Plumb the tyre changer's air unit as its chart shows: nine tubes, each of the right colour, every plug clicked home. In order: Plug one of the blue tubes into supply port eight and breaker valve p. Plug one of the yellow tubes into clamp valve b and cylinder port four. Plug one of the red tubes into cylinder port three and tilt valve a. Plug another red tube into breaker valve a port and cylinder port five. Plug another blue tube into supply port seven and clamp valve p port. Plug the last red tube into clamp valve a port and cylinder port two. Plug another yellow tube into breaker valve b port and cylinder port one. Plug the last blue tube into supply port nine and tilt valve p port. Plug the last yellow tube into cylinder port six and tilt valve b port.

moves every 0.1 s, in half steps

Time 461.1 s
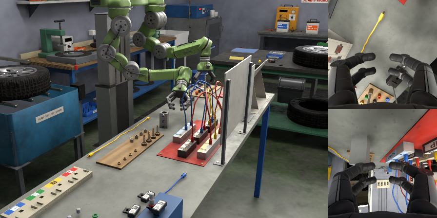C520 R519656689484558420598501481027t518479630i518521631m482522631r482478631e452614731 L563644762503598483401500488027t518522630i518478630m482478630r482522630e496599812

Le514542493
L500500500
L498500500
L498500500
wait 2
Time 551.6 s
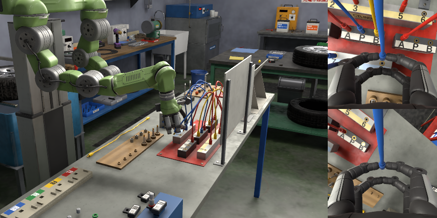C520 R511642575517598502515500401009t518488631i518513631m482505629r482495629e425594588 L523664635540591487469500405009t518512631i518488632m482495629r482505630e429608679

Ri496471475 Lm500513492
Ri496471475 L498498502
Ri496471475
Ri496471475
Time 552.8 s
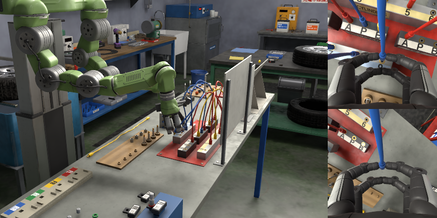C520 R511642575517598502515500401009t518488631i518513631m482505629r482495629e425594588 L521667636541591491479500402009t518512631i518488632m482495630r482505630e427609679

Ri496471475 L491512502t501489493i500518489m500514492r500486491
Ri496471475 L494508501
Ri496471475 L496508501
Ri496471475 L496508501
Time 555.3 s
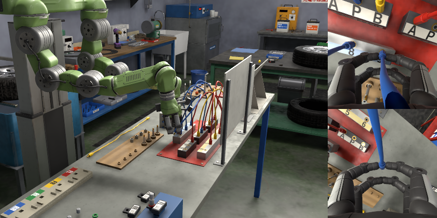C520 R511641575517598502515500401009t518488631i518513631m482505629r482495629e425594588 L516670637511599498480500402009t517512631i518487632m482495629r482505630e440603673

Ri495471474 L493522505
Ri495471474 L491524504
Ri495471474 L491526504
Rt501518487i495471474 L491526504
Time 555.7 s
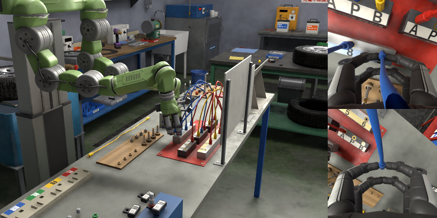C520 R511641575517598502515500401009t518488631i518513631m482505629r482495629e425594588 L516671637512599497480500402009t517512631i518487631m482495629r482505630e440604674

Ri495471474 L488524506
Ri495471475
Rt498519488i495471476
Ri495472477
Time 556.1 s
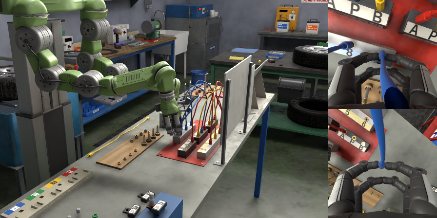C520 R511641575517598502515500401009t521487630i518512630m482505629r482495629e425594588 L516672637513599497480500402009t517512630i518487631m482495629r482505630e439604674

Ri495472477
Rt500519486i495472476
Ri495471476 L490520506
Ri495471476 L491516504
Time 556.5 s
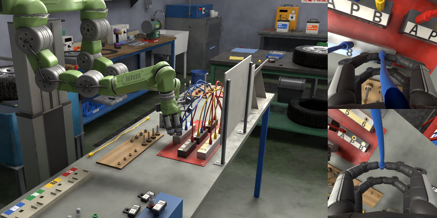C520 R511641575517598502515500401009t520487631i518512630m482505629r482495629e425594588 L516672637513599497480500402009t517512630i518487631m482495629r482505630e439604674

Rt499519487i495472476 L493510503
Ri496472476 L495504503
Ri496472476 L495502503
Ri496472476
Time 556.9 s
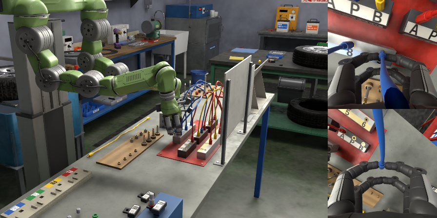C520 R511642575517598502515500401009t520487631i518512630m482505629r482495629e425594588 L516671637511599498480500402009t517512631i518487632m482495629r482505630e440604673

Ri496472477
Ri496472477
Ri496472477
Ri496472477 L498498502500500500500
Ri496472477
Ri496472477
Ri496472477
Ri496472477
Ri496472477
Lm500526477r500474477
Rm500474478r500525478 Lm500525477r500475477
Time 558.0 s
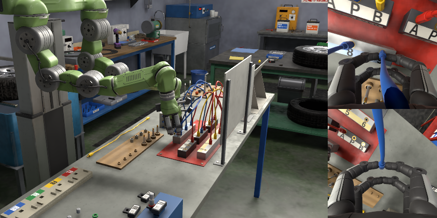C520 R511641575517598502515500401009t520487631i518512630m482505629r482495629e425594588 L516671637511599498480500402008t517512631i518488632m482495629r482505630e440603673

Rt498519486 Lt501483488i500526482m500520484r500480484
Rr500526478 L496500501t500494496i500510495m500506495r500494495
L496502501t500501500i500500501m500497500r500503500
Ri497472477m500473478 Lt500502500i500499500m500495500r500504500
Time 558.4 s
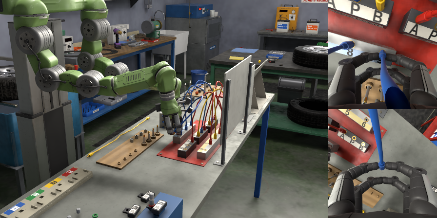C520 R511641575517598502515500401009t518487631i518512630m482505629r482495629e425594588 L516671637511599498480500402009t517512631i518488632m482494629r482506630e440604674

Ri497471476 Lt500502500i500498500m500495501r500505501
Ri497471476 Lt500502500i500497500m500496501r500504501
Ri497471476m500473477 Lt500505499i500494499m500493500r500508500
Ri497471476 Lt501510500i500490499m500487500r500514500
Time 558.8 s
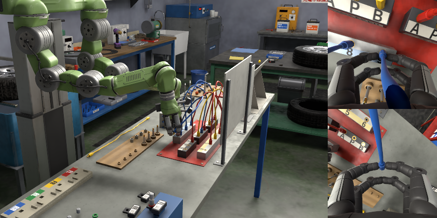C520 R511642575517598502515500401009t518488631i518513630m482505630r482495629e425594588 L516672637511599498480500402015t517516631i518484632m482489630r482511630e440604674

Ri497471476 Lt501507500i500493499r500512500
Ri496471476 Lt501503500i500496499m500492501
Ri496471476 Li500500499r500503500
Rt501519485i496471476 L498500502
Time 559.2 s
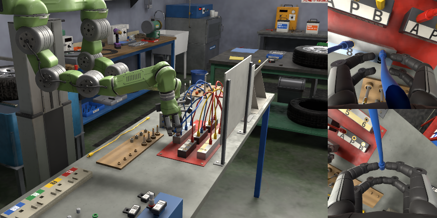C520 R511641575517598502515500401009t518488631i518513630m482505630r482495629e425594588 L516672637511599498480500402028t518522631i518478631m482478630r482523630e440604674

Ri496471476 Lr500499500
Ri496471476
Rt499519486i496471476 L498492500500498500500m500501500
Ri496471476 L493466503500496498500r500499500
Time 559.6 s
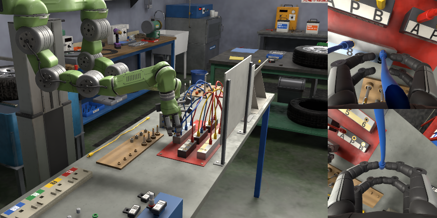C520 R511642575517598502515500401009t520488631i518512630m482505630r482495629e425594588 L516672637511599498480500402028t518522631i518478631m482478631r482522630e440604674

Ri496471476 L487440505499494494500
Ri496471476 L480430514498492489500
Ri496471476 L475434519499492487500
Ri496471476 L483458513498494491500
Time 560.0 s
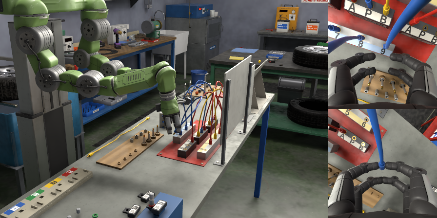C520 R511641575517599502515500401009t518488631i518513630m482505630r482495629e425594588 L513658640518598497486500401027t518522631i518478631m482478631r482522630e432600677

Ri496471476 L493484505
Ri496471476
Ri496471476
Ri496471476
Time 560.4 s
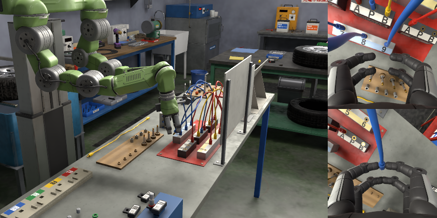C520 R511642575517599502515500401009t518488631i518513630m482505630r482495629e425594588 L512657640519598497487499401027t518522631i518478631m482478631r482522630e431600678

Ri496471476
Ri496471476
Ri496471476
Ri496471476
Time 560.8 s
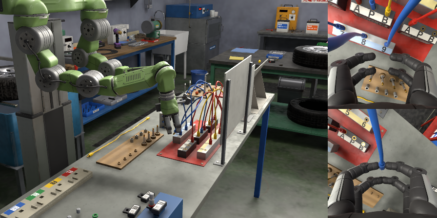C520 R511641576517598502515500401009t518488631i518513630m482505630r482495629e425594588 L512657640519598497487499401027t518522631i518478631m482478631r482522630e431600678

Ri496471476
Ri496471476
R500500502500500498500i496471476 L496496501
R509506516501500494500i496471476 L488480506
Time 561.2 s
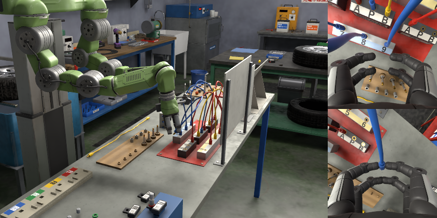C520 R511642576517598502515500401009t518488631i518513630m482505630r482495629e425594588 L512657640519598497487500401027t518522631i518478631m482478631r482522630e431600678

R521516533503500488500i496471476 L477460509
R535528553502500480500i496471476 L464438516501500496500
R546538568504500474500i496471476 L454426521500500492500
R551542575503498476500i496471476 L450434522498498483500
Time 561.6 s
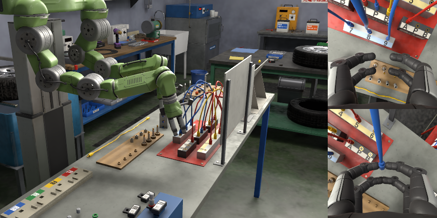C520 R519648586529596505515500401009t518488631i518513630m482505630r482495629e425599592 L506645643523597497487500401027t518522631i518478631m482479631r482522630e424599681

R549546576502494480500i496471476 L451450520497496475500
R545552576502492484500i496471476 L455466517496496470500
R539556572503494488500i496471476 L460476514497496469500
R531548556502500490500i496471476 L467484511498496473500
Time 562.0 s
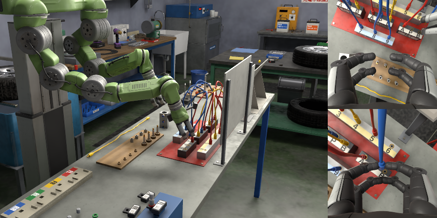C520 R529658602538592508519500402009t518488631i518513630m482505630r482495629e428601598 L497636647543590495489499401027t518522631i518478631m482479631r482522630e408602690

R520538537502504492500i496471476 L475488509499498479500
R510520521501504494500i496471476 L487492503
R501506506t500521484i500471477m500472477r500528477 L494496501501500496500
hold
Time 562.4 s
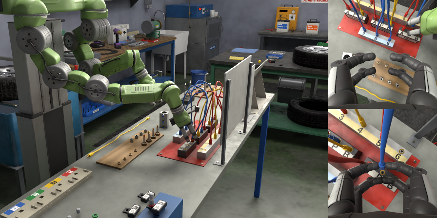C520 R532663607541591508517500401009t518488631i518513631m482505630r482495629e429602600 L494634648551586495490500400027t518522631i518478631m482479631r482522630e403603695

hold
hold
hold
hold
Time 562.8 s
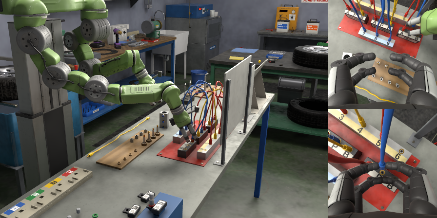C520 R532663607542590508517501401009t518488631i518513631m482505630r482495630e429602600 L494634648551586495490500400027t518522631i518478631m482479631r482522630e403603695

R492510500498514500500
R484518498498526500500
R484520498498520500500
R490514500
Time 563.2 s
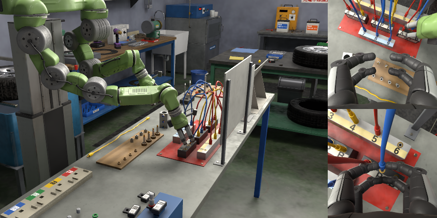C520 R530667607543590502505500400009t518488631i518513631m482505630r482495630e426604601 L494634648551586495490500400027t518522631i518478631m482479631r482522630e403603695

R494510501
R494508499
R494508499
R492508498500500502500
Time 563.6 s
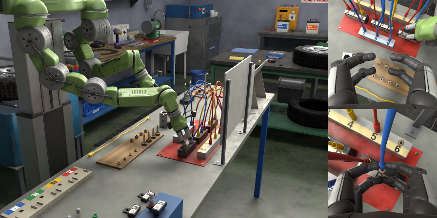C520 R530669607543590502505500400009t518488631i518513631m482505630r482495630e426605602 L495634648551586495490500400027t518522631i518478631m482479631r482522630e403603695

R486504499500500510500
R480500500500500518500
R478502499498500526500
R478502499497500532500
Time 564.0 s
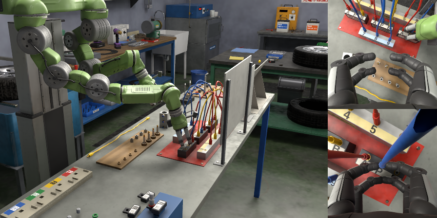C520 R527669607530595501505500400009t518488631i518513631m482505630r482495630e430601602 L495634648551586495490500400027t518522631i518478631m482479631r482522630e403603695

R482502500498500534500
R486500499498500534500
R490502500499500524500
R494500499
